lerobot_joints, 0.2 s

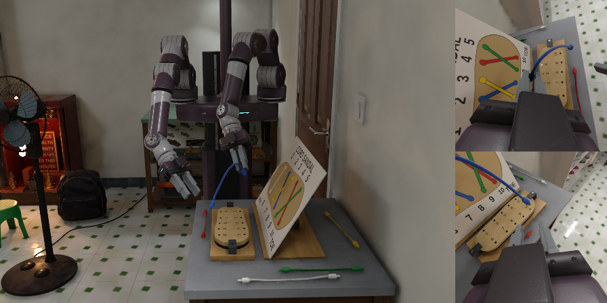R joints 8 40 74 34 100 40 -145, 600 -124 949, 59 55 -59, 72 -68 9, 34. L joints -29 27 54 73 72 -33 -69, 556 41 1016, 71 19 -68, -15 -90 -41, 12. Torso joints 841. Base. Camera 1827 -19 1433, -96 1 -27, 1 100 -1
{"right_j1.pos": 8.1, "right_j2.pos": 40.0, "right_j3.pos": 73.6, "right_j4.pos": 33.7, "right_j5.pos": 100.2, "right_j6.pos": 39.7, "right_j7.pos": -145.5, "right_grip.pos": 36, "left_j1.pos": -29.5, "left_j2.pos": 27.3, "left_j3.pos": 53.8, "left_j4.pos": 72.8, "left_j5.pos": 71.7, "left_j6.pos": -32.8, "left_j7.pos": -68.8, "left_grip.pos": 12, "t1.pos": 841.5, "forward.pos": 0.0, "left.pos": 0.0, "turn_left.pos": 0.0}

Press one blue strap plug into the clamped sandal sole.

{"right_j1.pos": 8.0, "right_j2.pos": 43.1, "right_j3.pos": 72.1, "right_j4.pos": 30.3, "right_j5.pos": 96.9, "right_j6.pos": 41.0, "right_j7.pos": -150.3, "right_grip.pos": 36, "left_j1.pos": -29.4, "left_j2.pos": 27.4, "left_j3.pos": 53.7, "left_j4.pos": 72.7, "left_j5.pos": 71.5, "left_j6.pos": -32.8, "left_j7.pos": -68.9, "left_grip.pos": 0, "t1.pos": 841.5, "forward.pos": 0.1, "left.pos": 0.0, "turn_left.pos": 0.0}
